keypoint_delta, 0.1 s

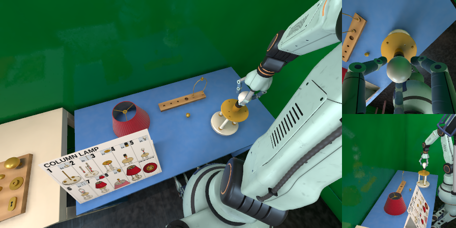R 342 503 372, 0 100 -1, 48 -1 -88, 60, tips 0 -39 147, 33 19 147, -33 19 146. Base. Head -18 61. Camera 793, 0 87 49, 100 0 0

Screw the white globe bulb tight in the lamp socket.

R500500500468500477532501524i500500500m500500500 B500500500 E501500
